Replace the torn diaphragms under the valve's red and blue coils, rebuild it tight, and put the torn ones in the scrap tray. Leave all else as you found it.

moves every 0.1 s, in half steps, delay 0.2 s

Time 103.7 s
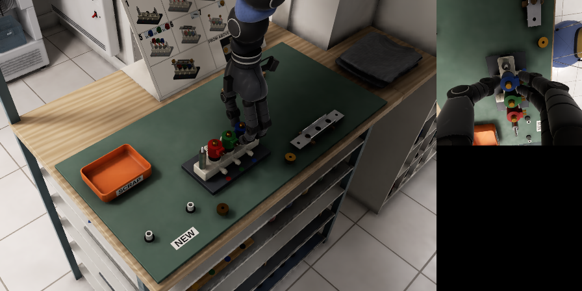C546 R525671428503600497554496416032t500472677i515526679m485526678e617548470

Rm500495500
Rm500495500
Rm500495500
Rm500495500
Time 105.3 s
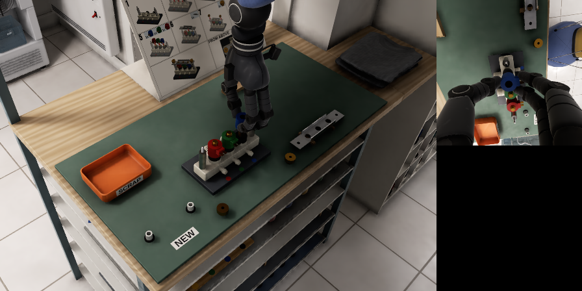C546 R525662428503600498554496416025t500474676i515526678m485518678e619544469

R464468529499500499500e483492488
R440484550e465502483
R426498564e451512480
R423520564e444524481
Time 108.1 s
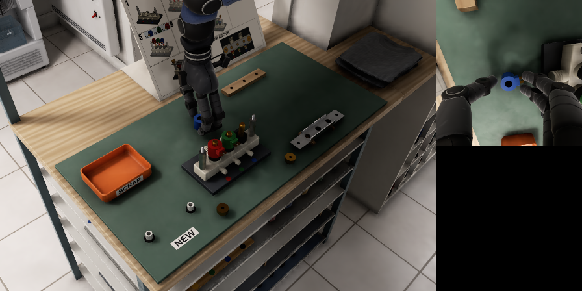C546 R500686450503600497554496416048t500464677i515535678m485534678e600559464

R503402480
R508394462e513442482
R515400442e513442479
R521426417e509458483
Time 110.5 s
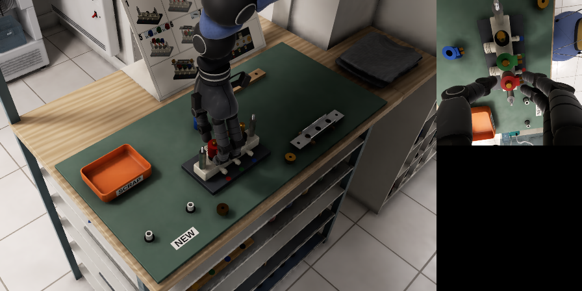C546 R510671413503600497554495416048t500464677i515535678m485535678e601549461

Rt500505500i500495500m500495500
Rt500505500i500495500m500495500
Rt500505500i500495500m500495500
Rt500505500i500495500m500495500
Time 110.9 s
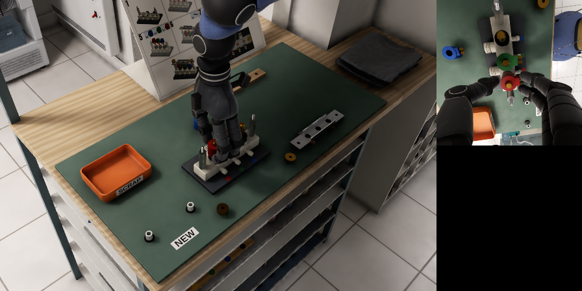C546 R510671413503600497554495416038t500469677i515530678m485530678e601549461

Rt500501500i500499500m500495500
Rm500495500
Rm500495500
Rm500495500
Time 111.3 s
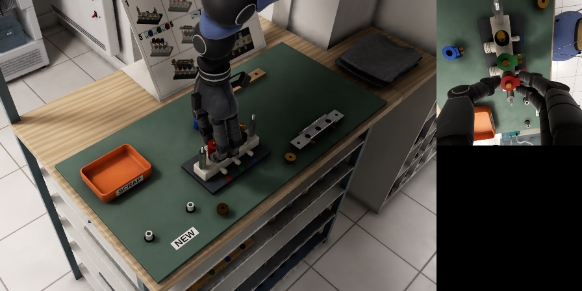C546 R510671413503600497554496416031t500472677i515527679m485524678e601549461

Rm500495500
Rm500495500
Rm500494500
Rt500504499i500497499m500498499
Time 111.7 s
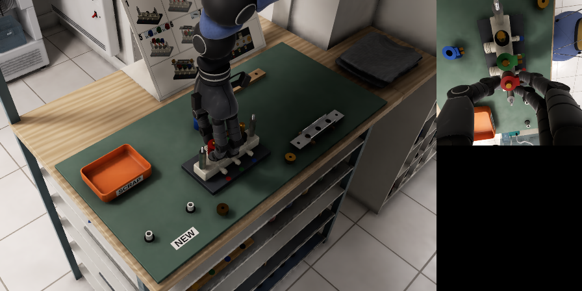C546 R510671413503600497554496416029t500472677i515528678m485518678e601549461

Rt500510497i500493498m500495497
R501494499t500512496i500491498m500493497
R500484497
R500468497t500511497i500491498m500492497e506482495
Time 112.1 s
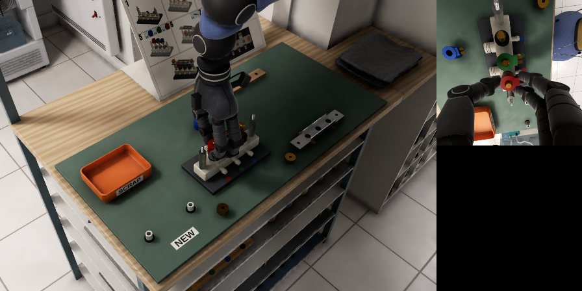C546 R510671413503600497554495416026t500473677i515527678m485517678e601549461

R500454497e509472492
R502442496i500491497m500491497
R500436497t500511496
R491442505t500512496i500490497
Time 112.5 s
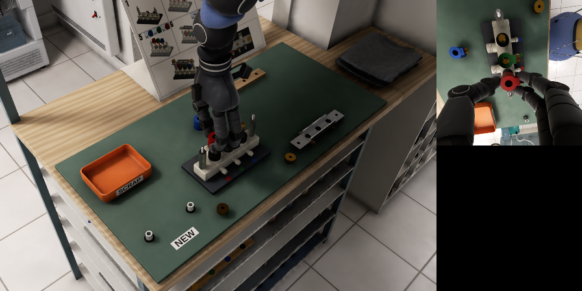C546 R510665413503600497554496416025t500474676i515526678m485517678e602545460

R478460521
R459474541
R440488562m500491496e471502481
R431506573t500513496m500490496e461514479
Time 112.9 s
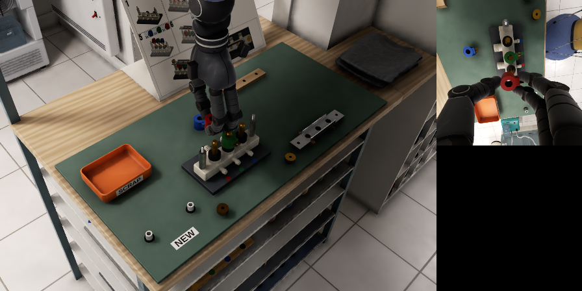C546 R508655416503600497554496416025t500474676i515526678m485517678e604540458

R433528571t500514495i500488497m500489496e454530483
R443558559e454548491
R458584543e458560499
R475600526
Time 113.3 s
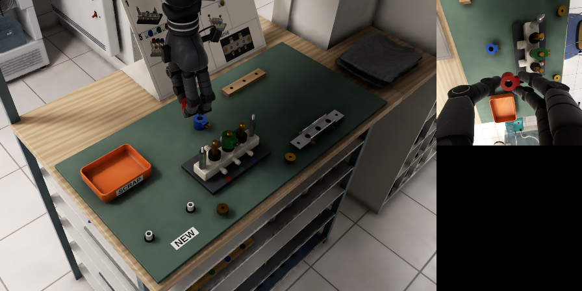C546 R493658432504600496554495416025t500474676i515526678m485516678e597542454

R487604515
R494590505
R499568499
R500538497
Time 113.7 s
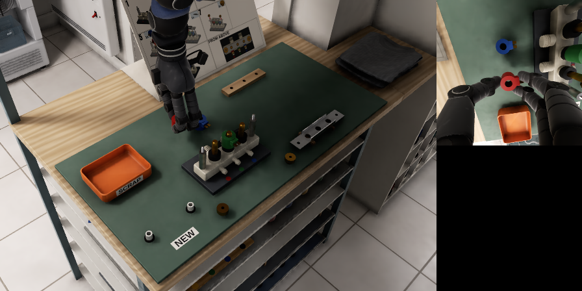C546 R488676437504600496554495416025t500474676i515526678m485516678e589555454

R502516496
hold
hold
hold
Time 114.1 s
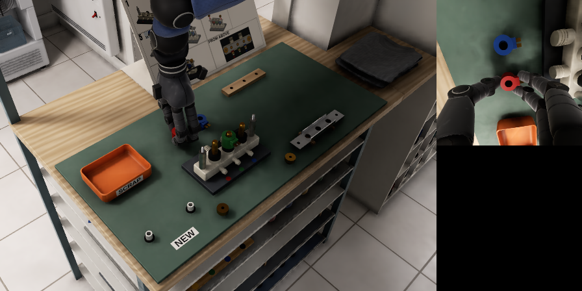C546 R487686438503600497554495416025t500474676i515526678m485516678e587561456

R500496497t500507498i500494498m500495498
Rt500499500i500499500m500499500
Rt500499500i500502500m500502500
Rt500498500i500503500m500503500
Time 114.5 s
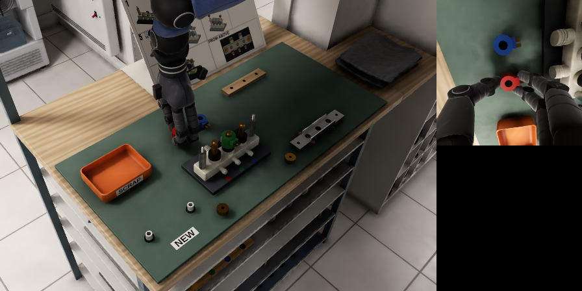C546 R487686438503600497554496416025t500473676i515526678m485517678e587561456

Rt500497500i500504500m500504500
Rt500492500i500507500m500512500
Rt500492500m500515500
Rt500496500
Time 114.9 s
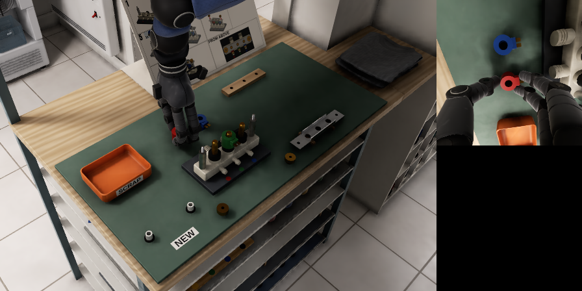C546 R487686437503600497554496416033t500470677i515530678m485520678e587561456

Rt500501500i500498500m500502500
R500484497t500505500i500494500m500496500
R502462496t500505500
R504432493t500502500i500499500m500499500e510460490
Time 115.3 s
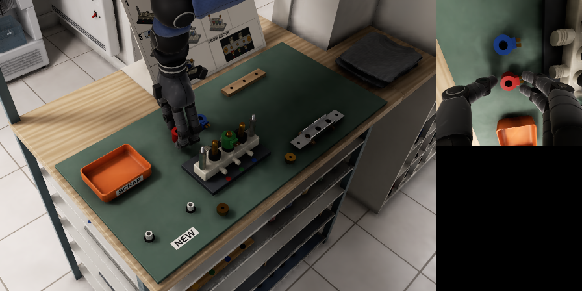C546 R487686437503600497554496416045t500465677i515533678m485532678e587561456

R509408489500498500500t500505499i500496499m500497499
R516394479500496500500t500501500i500499500m500499500
R528398466500494500500t500506498i500494498m500496499
R544420450499490499500t500510497i500491498m500492498
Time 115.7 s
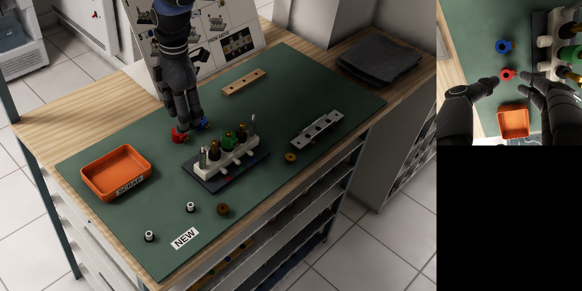C546 R489671436503600497555496416035t500470676i515528678m485528678e590553454

R557448435499484499500t500500501i500501500m500500501e534460504
R563476427499482499500t500496502i500503501m500503501e531472507
R565494426499484499500e527486511
R554508438499486499500
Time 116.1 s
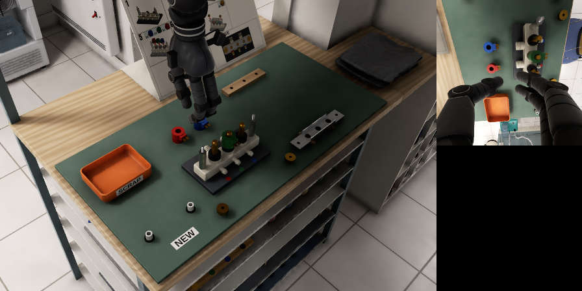C546 R499656425503600497562496422027t500475676i515524677m485524677e599542455

R538516456499490499500
R519514474i500501500
R507508488497498497500
hold
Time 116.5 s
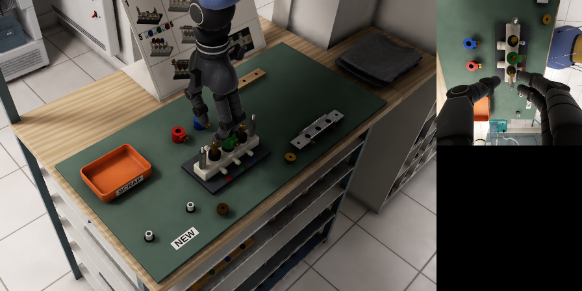C546 R509658414503600497568496427033t500471677i515527678m485528678e603539457

hold
R502498496
R502508496
R503522497
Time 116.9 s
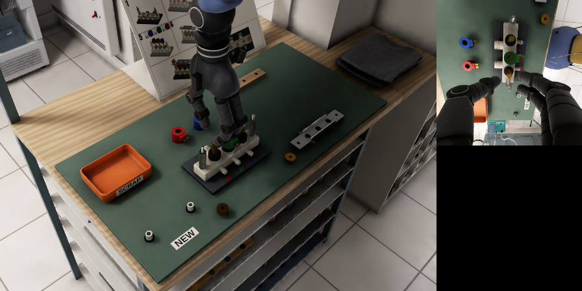C546 R509659414504600496569495428034t500471677i515527678m485528678e603540457

R501544499
R500558497
R500562497e484536509
R500550497
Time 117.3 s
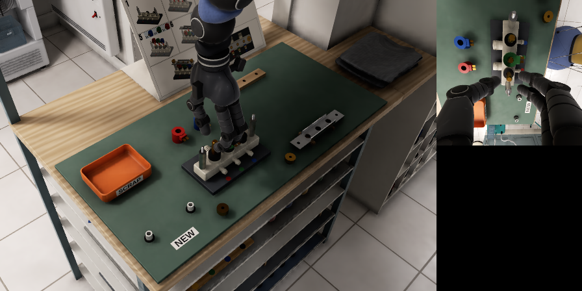C546 R509666414504600496569495428034t500471677i515527678m485528678e602543458

R500534497501500501500
R502522496
hold
hold
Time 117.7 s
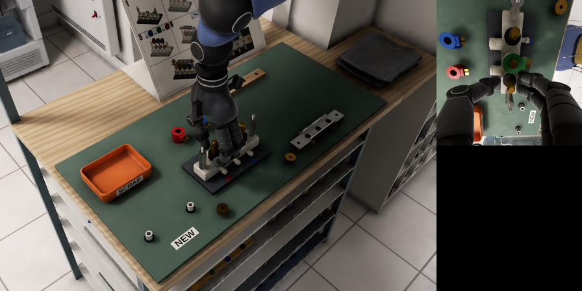C546 R509675414504600496569495428034t500471677i515527678m485528678e599549459

hold
R500498497t500506500i500496500m500495500
hold
Rt500506500i500496500m500495500
Rt500506500i500496500m500495500
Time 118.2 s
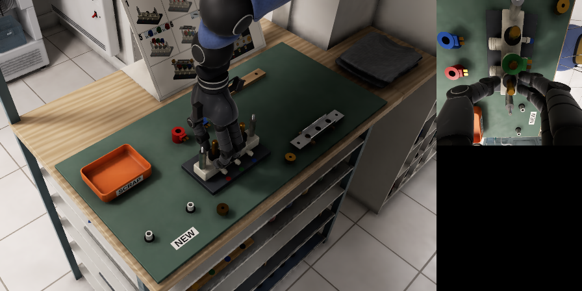C546 R509677414504600497569495428032t500472677i515527678m485527678e599550460

Rt500506500i500496500m500495500
Rt500500499i500496500m500495500
Ri500495500m500499500
Rt500506498i500498499m500498499
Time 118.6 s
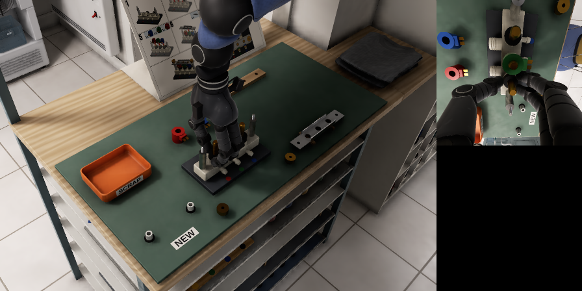C546 R509677414504600497569495428020t500479677i515522678m485521678e599550460

Rt500513496i500496498m500494498
Rt500518494i500492497m500490496
Rt500517494i500489496m500488496
hold
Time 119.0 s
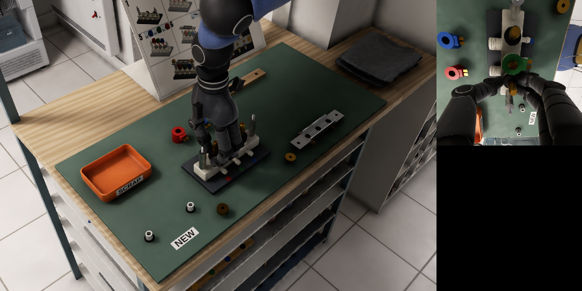C546 R509677414504600497569495428019t500479676i515520678m485520678e599550460

hold
R502488496
R502478496
R502470496
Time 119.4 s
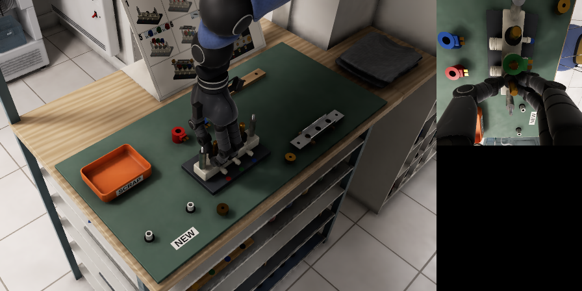C546 R509677414503600497569495428016t500481676i515520678m485519678e599550460

R500466497
R499454499
R500440497
R500432497e514462489
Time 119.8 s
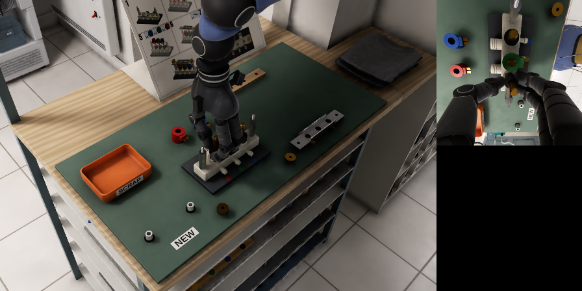C546 R509672414503600497569495428016t500481676i515520678m485519678e600547459

R497434497e512464486
R480448505e495478483
R457466516499500499500e477492478
R427484527e453504467
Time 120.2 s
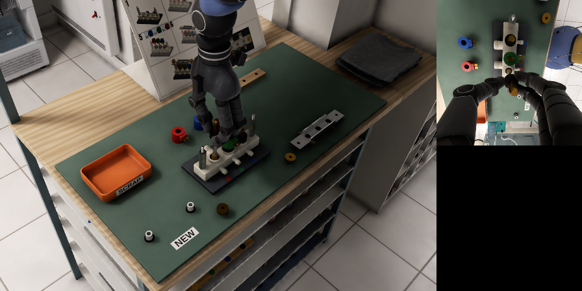C546 R509659414503600497569495428016t500481676i515520678m485519678e604540457

R407496532499500499500e435516457
R403518534e426530457
R410542533
R431572526501500501500
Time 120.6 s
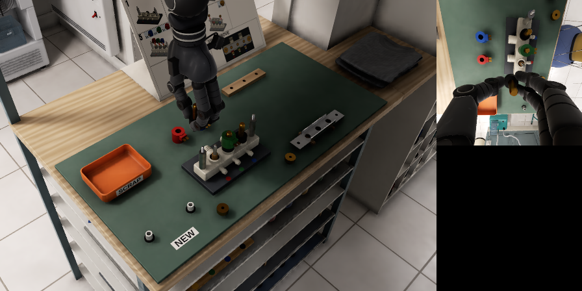C546 R495655419504600495569493428016t500481676i515520678m485519678e595539451

R453594517
R474606511
R486600505
R494580500e480554505
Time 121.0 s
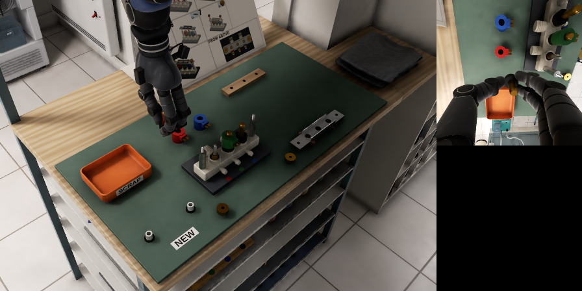C546 R480668425505600494569492428016t500481676i515520678m485519678e582550445

R499556499t500515494i500489496m500487495e486536502
R502526496
R502508496
hold
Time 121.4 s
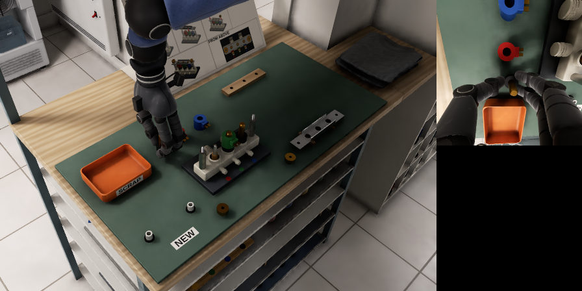C546 R478686426505600495569493428016t500481676i515520678m485519678e577561446

hold
R501498499t500511496i500491497m500490496
R501496499t500504499i500497499m500497499
Rt500499500i500501500m500501500
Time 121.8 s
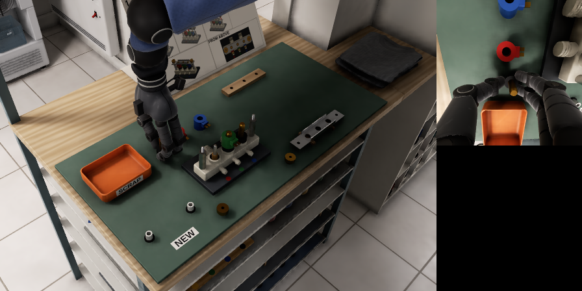C546 R478687426504600495569494428016t500481676i515520678m485519678e577562446

Rt500498500i500502500m500502500
Rt500497500i500503500m500503500
Rt500496500i500504500m500504500
Rt500492500i500507500m500506500
Rt500491500i500504500
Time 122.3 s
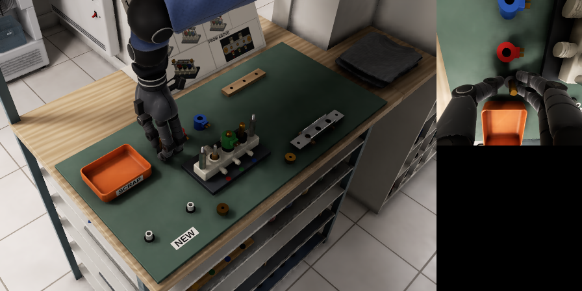C546 R478687426504600495569494428021t500479677i515523678m485522678e578561446

Rt500492500m500503500
R500484497t500494500
R500460497
R500436497t500501500
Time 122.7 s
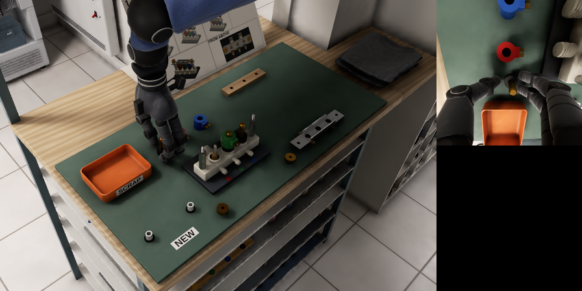C546 R478687426504600495569494428035t500470677i515528678m485527678e578561446

R502424496t500504500
R507416496
R516410496
R538414500e538446505
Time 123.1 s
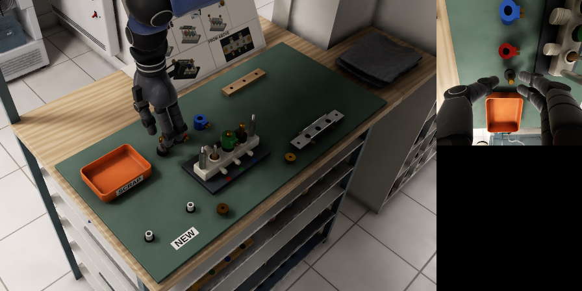C546 R478676426504600495569494428036t500469677i515528678m485528678e580555446

R566428501
R590446503
R602468503
R606486502500500500500
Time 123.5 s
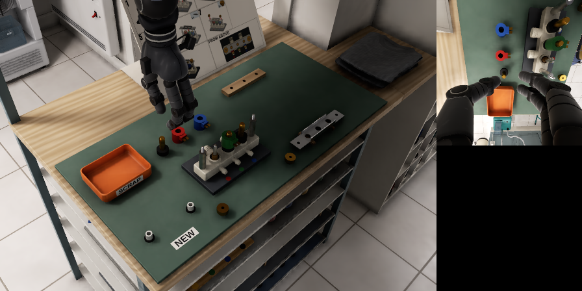C546 R486659426504600496569494428034t500471677i515528678m485528678e589543448

R606498502e582490552
R606504502
R596506500500500497500
R575512501
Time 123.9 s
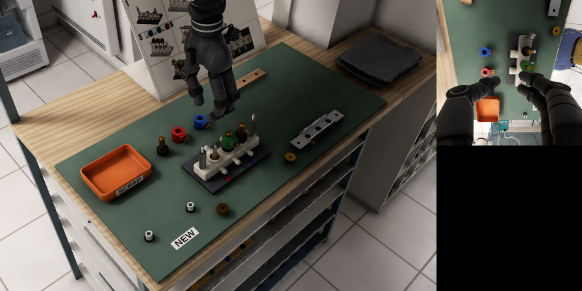C546 R505655427502600496569495428034t500471677i515528678m485528678e608538460

R545518499
R520518498
hold
hold
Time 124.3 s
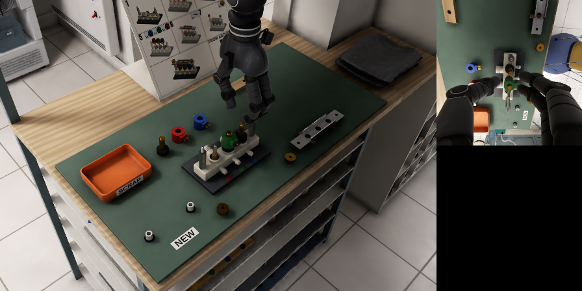C546 R524658428503600496569495428034t500471677i515528678m485528678e620539467

hold
R502508496
R501524499
R500546500e487526507
